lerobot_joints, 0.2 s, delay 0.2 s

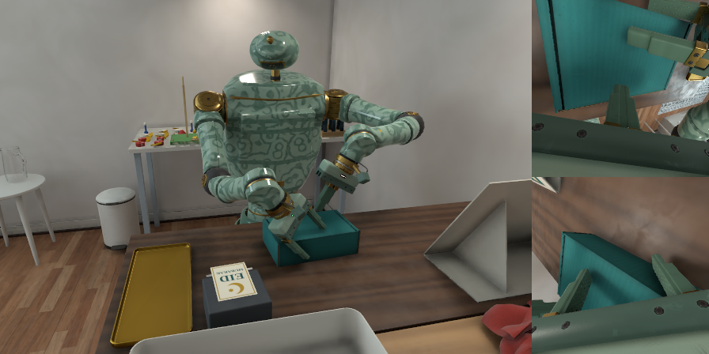R joints 63 2 -20 66 93 -116 34, 630 -25 60, 2 64 -76, 53 -65 -54, 85. L joints 97 32 -86 97 118 -76 82, 537 28 109, 0 -50 -87, -2 -87 50, 0. Torso joints 206. Base. Camera 1374 -312 518, -92 20 -34, 22 98 0
{"right_j1.pos": 63.1, "right_j2.pos": 1.7, "right_j3.pos": -20.0, "right_j4.pos": 66.2, "right_j5.pos": 93.2, "right_j6.pos": -115.8, "right_j7.pos": 34.4, "right_grip.pos": 77, "left_j1.pos": 96.6, "left_j2.pos": 31.5, "left_j3.pos": -85.6, "left_j4.pos": 96.8, "left_j5.pos": 118.2, "left_j6.pos": -75.5, "left_j7.pos": 81.9, "left_grip.pos": 0, "t1.pos": 206.5, "forward.pos": 0.0, "left.pos": 0.0, "turn_left.pos": 0.0}

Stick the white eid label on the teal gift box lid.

{"right_j1.pos": 68.1, "right_j2.pos": 0.8, "right_j3.pos": -19.1, "right_j4.pos": 63.8, "right_j5.pos": 95.2, "right_j6.pos": -119.7, "right_j7.pos": 37.8, "right_grip.pos": 77, "left_j1.pos": 94.0, "left_j2.pos": 31.7, "left_j3.pos": -86.3, "left_j4.pos": 97.0, "left_j5.pos": 115.0, "left_j6.pos": -73.4, "left_j7.pos": 81.1, "left_grip.pos": 0, "t1.pos": 206.9, "forward.pos": -0.1, "left.pos": 0.2, "turn_left.pos": 0.0}
